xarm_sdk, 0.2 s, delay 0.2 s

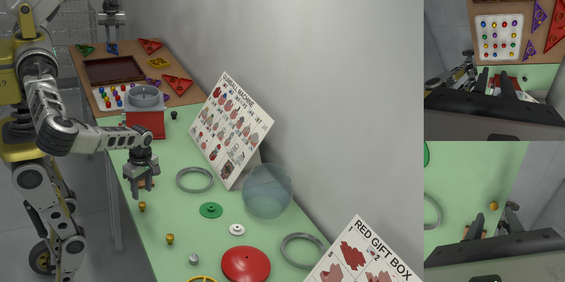R 296 -400 85, 0 0 -100, -87 -50 0, 46. L 379 363 307, 0 0 -100, 97 -26 0, 26. Base. Camera 29 -1518 1024, 34 77 -54, 92 -38 5
right.set_servo_cartesian([296.0, -400.3, 85.4, 179.8, 0.0, -60.3])
right.set_gripper_position(359)
left.set_servo_cartesian([379.1, 362.8, 306.6, 179.9, 0.1, 75.2])
left.set_gripper_position(202)
base.move(0.0, 0.0, 0.0)

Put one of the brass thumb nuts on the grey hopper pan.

right.set_servo_cartesian([296.3, -400.1, 70.1, 179.8, 0.0, -60.3])
left.set_servo_cartesian([379.0, 362.8, 306.6, 179.9, 0.1, 75.2])
